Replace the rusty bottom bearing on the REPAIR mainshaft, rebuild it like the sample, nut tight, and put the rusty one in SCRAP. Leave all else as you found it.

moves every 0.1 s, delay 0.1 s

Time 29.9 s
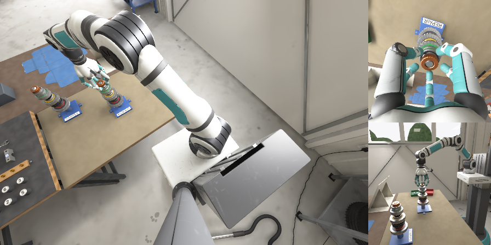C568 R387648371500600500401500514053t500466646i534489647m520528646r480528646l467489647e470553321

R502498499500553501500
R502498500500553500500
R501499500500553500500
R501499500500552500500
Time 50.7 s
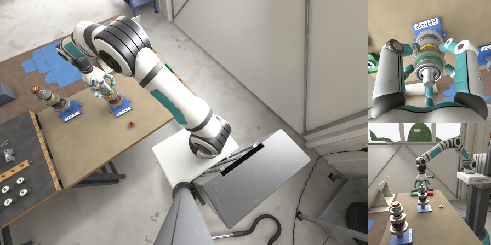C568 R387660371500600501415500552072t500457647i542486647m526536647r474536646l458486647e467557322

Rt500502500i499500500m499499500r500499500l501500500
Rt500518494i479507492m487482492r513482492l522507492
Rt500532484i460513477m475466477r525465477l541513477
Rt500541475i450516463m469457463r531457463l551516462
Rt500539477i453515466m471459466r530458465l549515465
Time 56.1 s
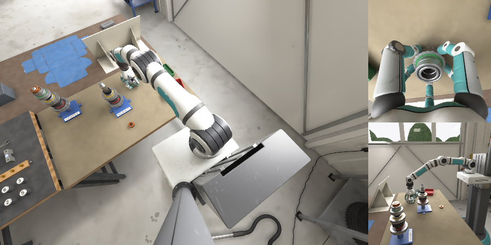C568 R404708419500600501415500552066t500460646i537488647m523533647r476534647l460488647e466600351

Rt500498500i501499500m501501500r499501499l499499499
Rt500494500i507497500m505505500r496505500l495498500
Rt500490500i511496500m507508500r495507500l491496500
Rt500493500i508497500m505506500r496505500l493497500
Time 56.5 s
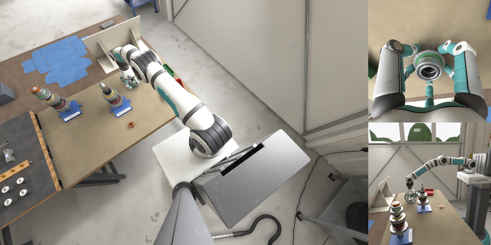C568 R403707420500600501415500552070t500457646i540487646m524535647r474536646l458487646e466600351

Rl497498500
hold
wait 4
R501500499
hold
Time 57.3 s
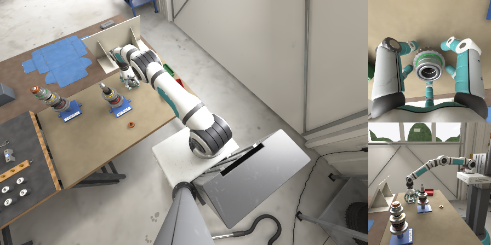C568 R404707420500600501415500552084t500450646i547485646m529540647r470541646l452484646e466600351

hold
hold
R502492500
R502484500t500501500i499500500m499499500r501499500l501501500
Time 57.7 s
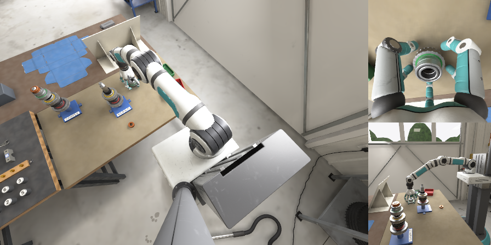C568 R403707419500600501415500552084t500450646i547485646m529540647r470541646l452484646e466600351

R502470500t500504500i496501500m497496500r503496500l504502500
R502459499
R501450499t500504500i496502500m497496500r503496500l504501500
R501447499499500500500t500504500i496502500m497496500r503496500l504501500
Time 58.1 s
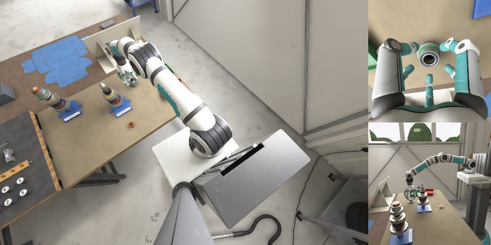C568 R404693419500600501415500552077t500453646i545485646m527537647r473538647l455486646e467592350

R501445500t500504500i496502500m497496500r503496500l504501500
R502446500t500504500i496501500m498497500l504501500
R501446497t500504500i493502499m496494499r504495499l506502499
R500446494t500517495i476507492m485480491r515480491l524508492
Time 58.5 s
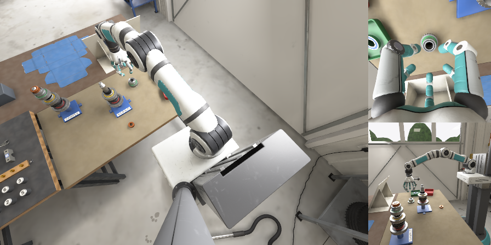C568 R404670419500600500415500552067t500458646i540487646m524533647r476534646l459487646e470580347

R497448487t500501500i499500500m501500500r500500501l501500500
R495451480r497504502
R492458470i512496504m508511504l489496504
R489465463
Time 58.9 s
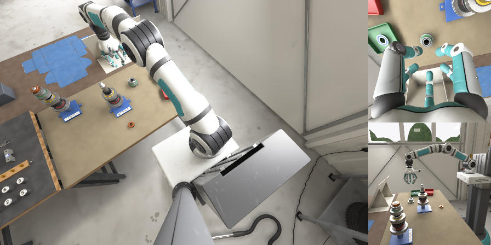C568 R401649413500600500415500552059t500461646i535489646m522530646r478530646l465488645e472569342

R486475456
R485484452
R485491450
R485496450
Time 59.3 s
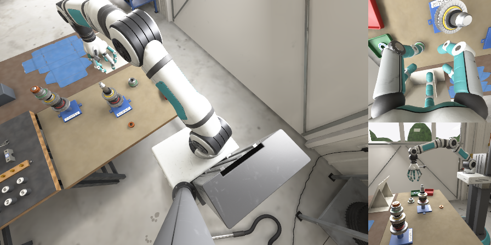C568 R396640396500600500415500552065t500460646i539487647m524533646r476533647l462487647e472558331

R486498453
R487500459
R491505470
R495513481
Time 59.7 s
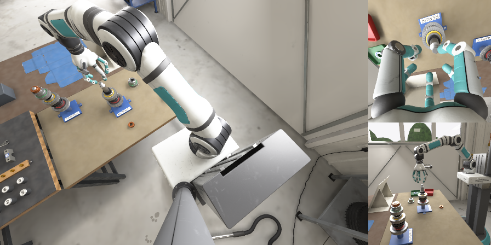C568 R388640375500600500415500552065t500460646i539487647m524533646r476533647l462487647e472552322

R498526490
R500537497
R502544500
R502544500
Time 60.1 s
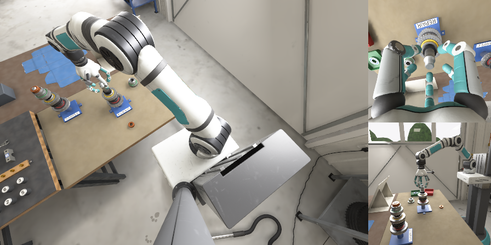C568 R387653371500600500415500552065t500460646i539487647m524533646r476533647l462487647e469554321

R502536499
R501525499
R501516500
R502511500
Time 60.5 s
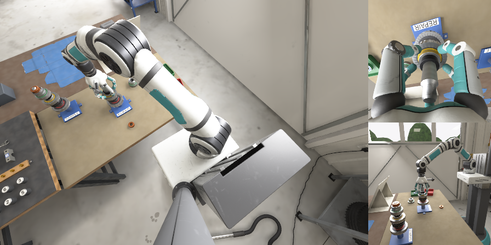C568 R387667371500600500415500552065t500460646i539487647m524533646r476533647l462487647e466559323

R502506500
Rr499501500
Rl499500500
hold
R502504499500500500500
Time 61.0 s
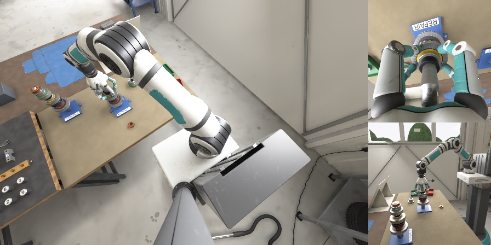C568 R386668372500600500415500552065t500460646i539487646m524533646r476532646l462487646e465560324

R502503499
R502502499i501501501r499502501
R502500500l499501501
R502499500t500501501i499501501m500499501r500500501l500501501
Rt500504500i496502500m497496500r503496500l504501500
Rt500508500i493503500m495493500r505493500l507502500
Rt500510500i490504500m494491500r507491500l510503500
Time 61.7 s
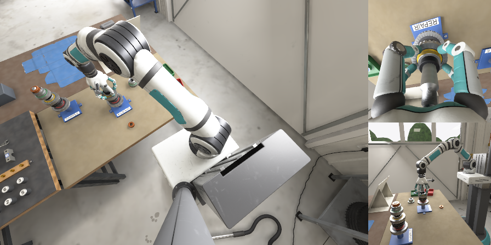C568 R387668371500600500415500552064t500461647i538487647m523532647r476532647l462488647e465560324

Rm496494500r505494500
Rt500515494i478507491m487482491r513482491l521507491
Rt500528483i463512474m477468474r523469474l537512475
Rt500537473i453515458m471459457r529460458l547515459
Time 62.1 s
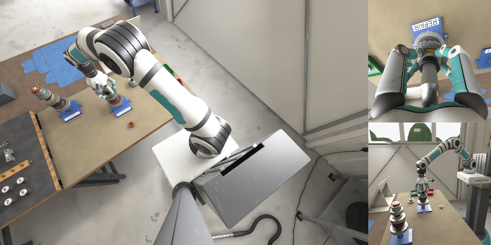C568 R387668371500600500415500552047t500469647i530491647m518526647r482525647l470490647e465560324

Ri454515460m472460459r528461460l546514461
Rt500535475i455515462m473461461r527462461l545513462
Rt500535476r527462462l545512463
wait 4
R502497500
hold
hold
R502492500
